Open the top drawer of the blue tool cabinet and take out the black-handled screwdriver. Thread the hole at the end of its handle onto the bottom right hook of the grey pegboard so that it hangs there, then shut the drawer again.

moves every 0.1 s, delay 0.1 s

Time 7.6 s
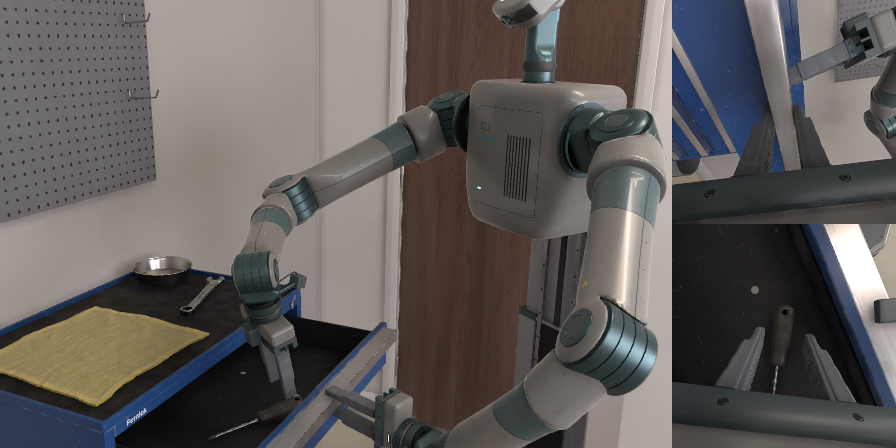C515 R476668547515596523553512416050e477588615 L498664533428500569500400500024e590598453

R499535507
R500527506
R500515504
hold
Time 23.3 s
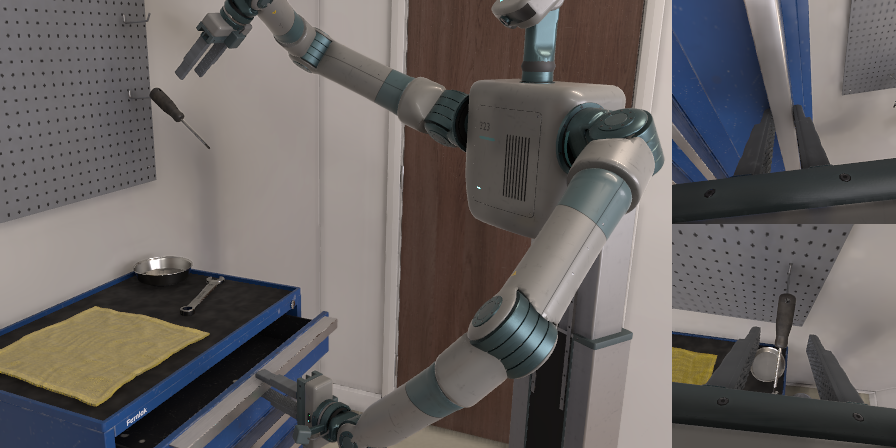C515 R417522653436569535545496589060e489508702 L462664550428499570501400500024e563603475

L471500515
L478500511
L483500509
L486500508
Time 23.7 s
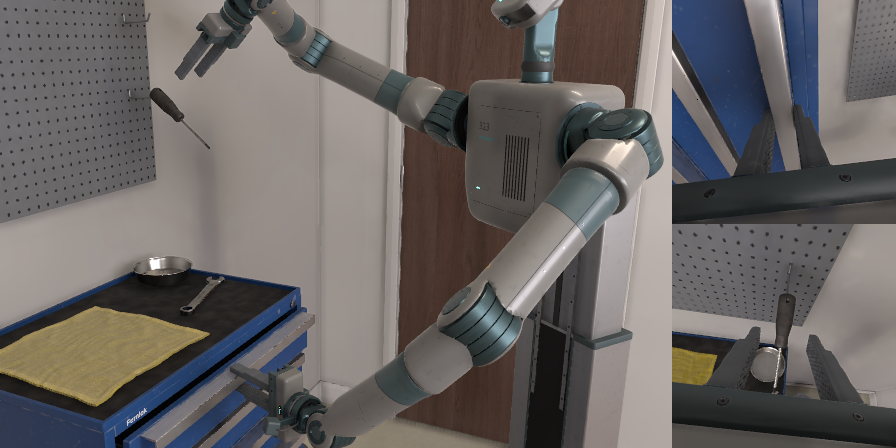C515 R416522653436569535545496589060e489508702 L450664556428499570501400500024e555604485

L487499508
L489499507
hold
L499499502
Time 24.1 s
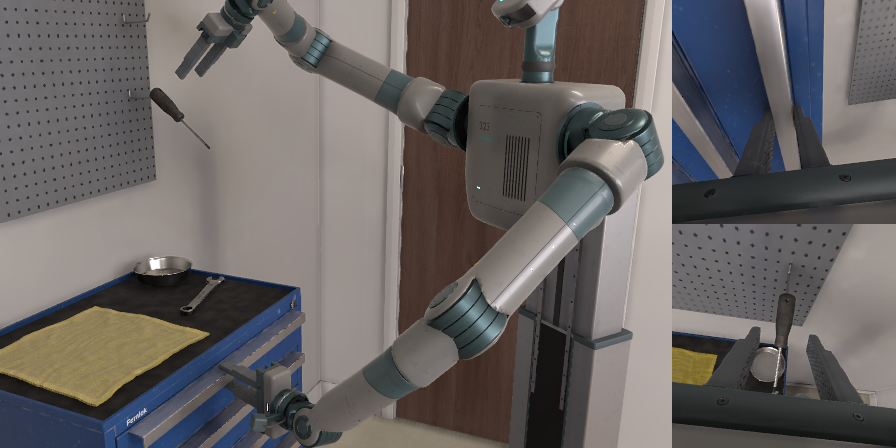C515 R416522653436569535545496589060e489508702 L444664559428500570500400500024e551605491

hold
hold
hold
hold
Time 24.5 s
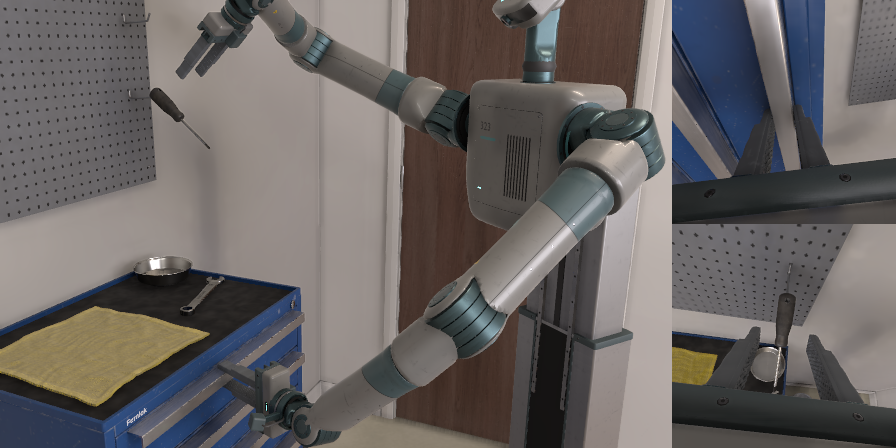C515 R417522653436568535545496589060e489508702 L444664559428500570500400500024e551605492

hold
R500500501
hold
hold
R501499500
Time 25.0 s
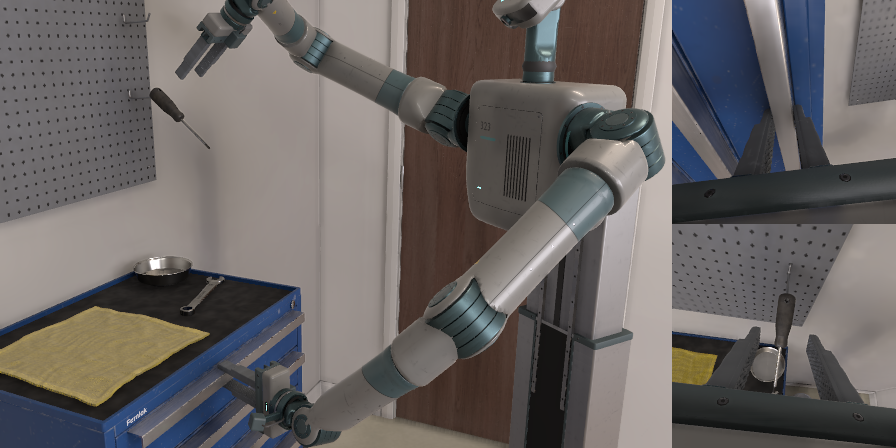C515 R416522653436569535545496589060e489509702 L444664559428500570500400500024e551605492

hold
hold
L501499500
hold
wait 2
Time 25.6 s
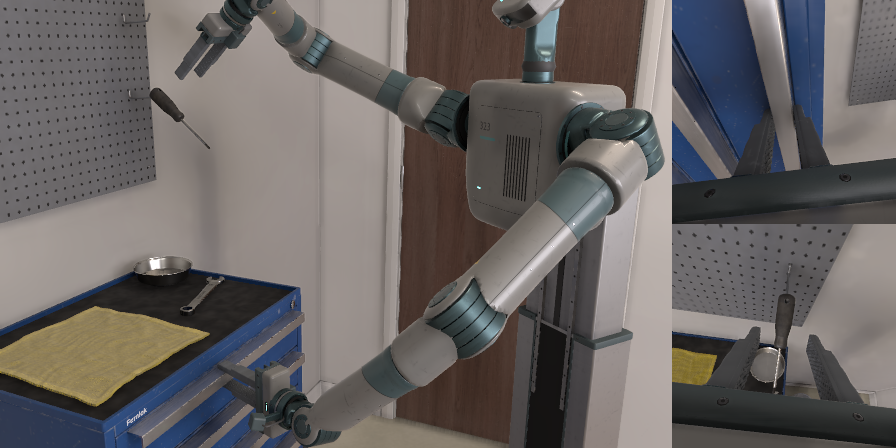C515 R416522653436569535545496589060e489509702 L444664559428500570500400500024e551605491

L501499500500500500536
hold
hold
hold
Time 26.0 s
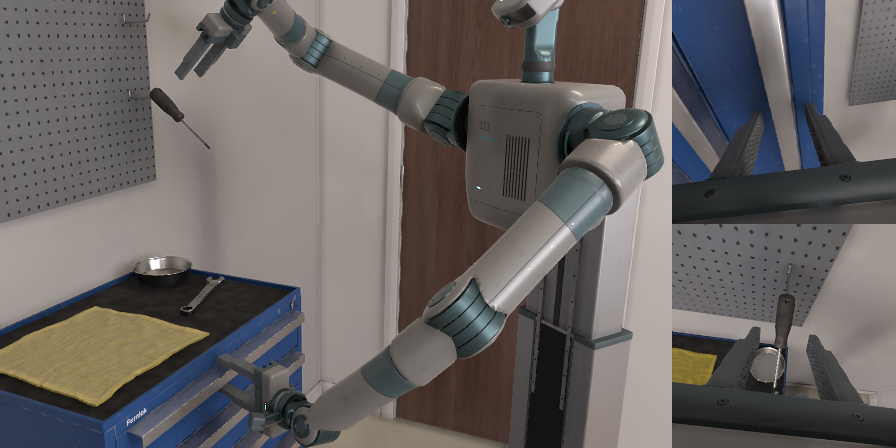C515 R416522653436569535545496589060e489508702 L444664559428500570500400500060e551605492

L505499498
L514498495
L525499490
L539499482
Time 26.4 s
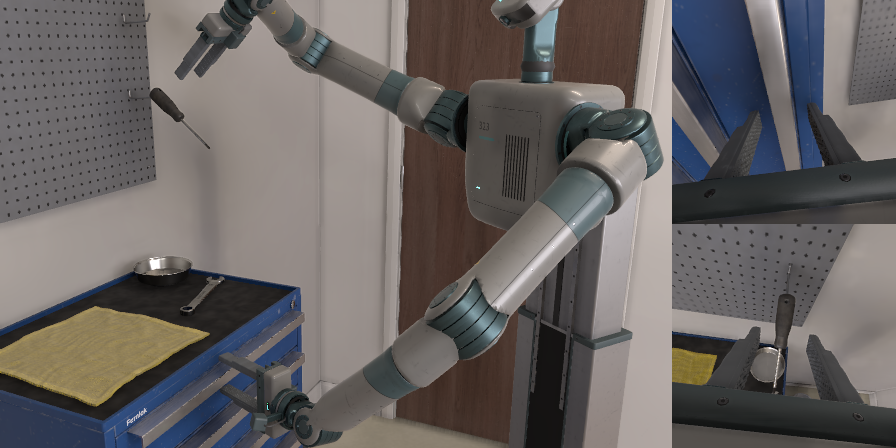C515 R416522653436569535545496589060e489508702 L446664558428500569500400500060e552605490

L548499478
L547499478
L538499484
L522499491
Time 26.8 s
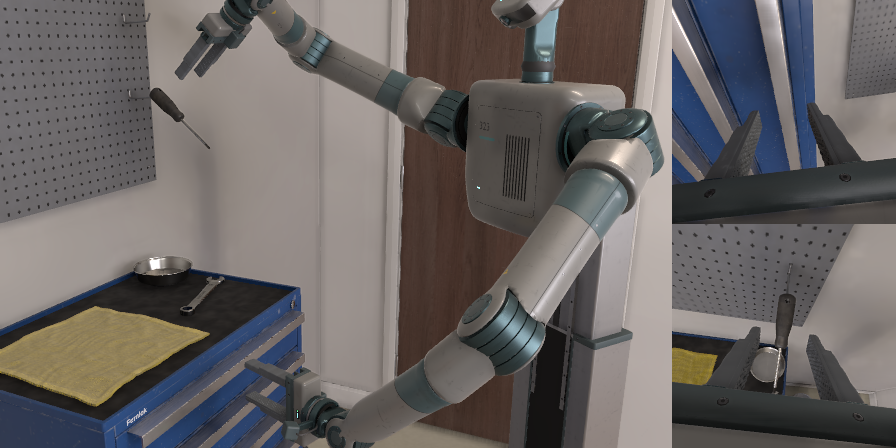C515 R416522653436569535545496589060e489508702 L461664551428500569500400500060e562604477

L510499497
hold
hold
hold
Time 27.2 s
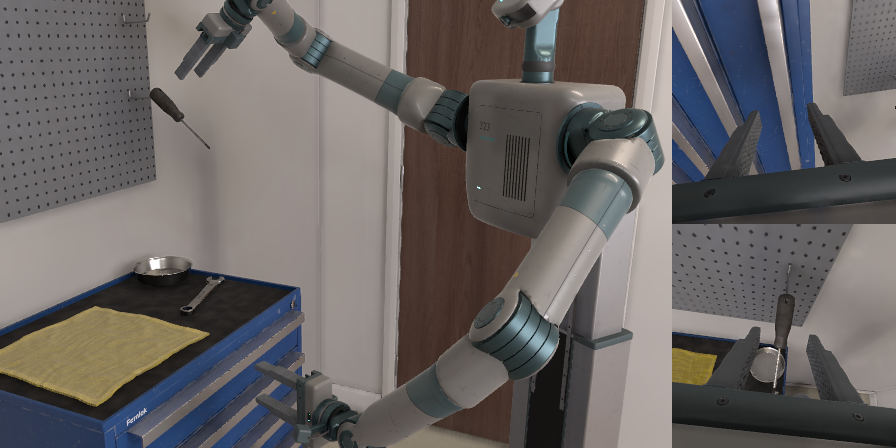C515 R416522653436569535545496589060e489509702 L464664550428500569500400500060e565604473

hold
hold
hold
hold
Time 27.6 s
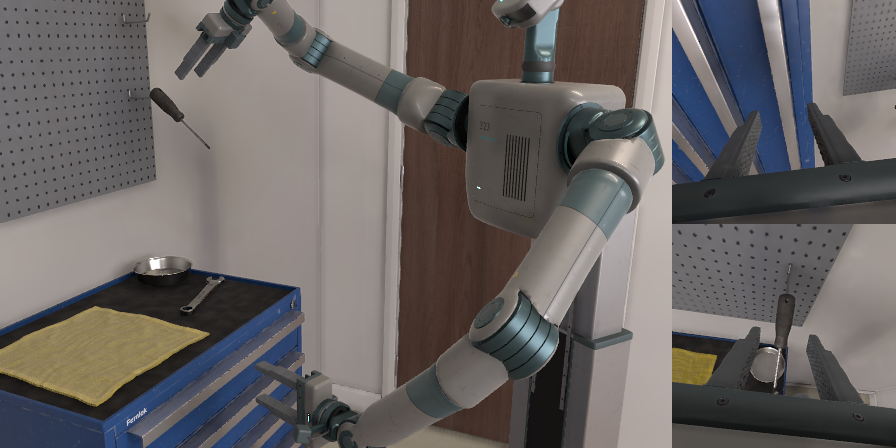C515 R416522653436569535545496589060e489509702 L464664549428500570500400500060e565604473

hold
hold
hold
hold
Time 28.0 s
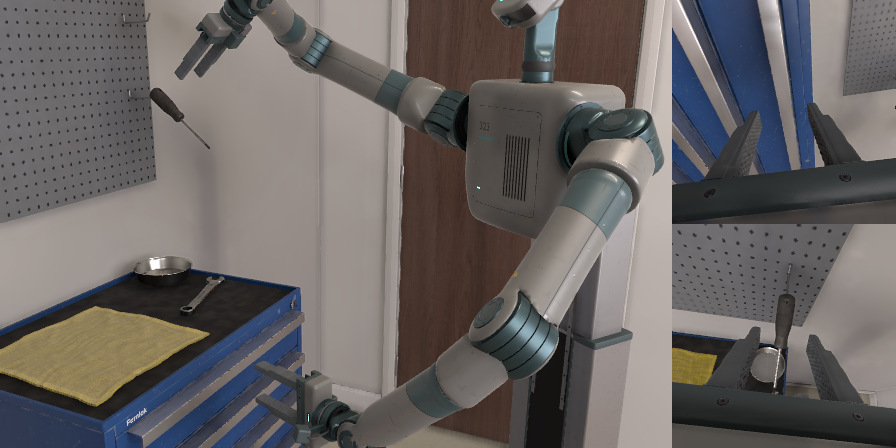C515 R416522653436569535545496589060e489509702 L464664549428500570500400500060e565604473

hold
hold
hold
hold
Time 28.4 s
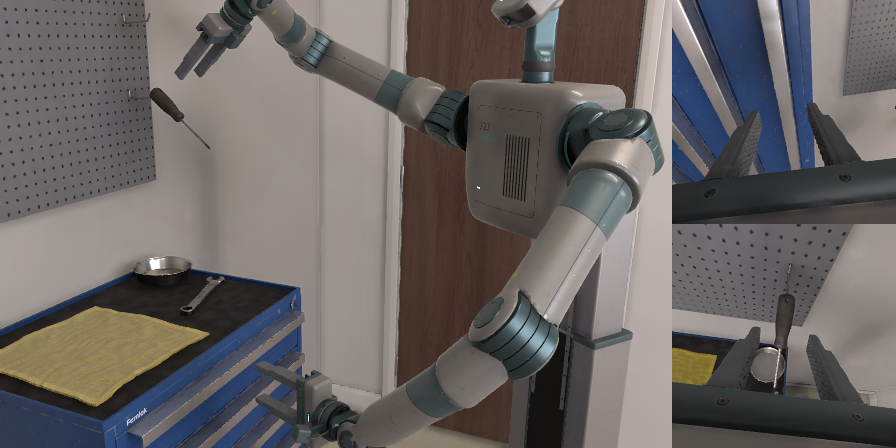C515 R416522653436569535545496589060e489509702 L464664549428500570500400500060e565604473

done
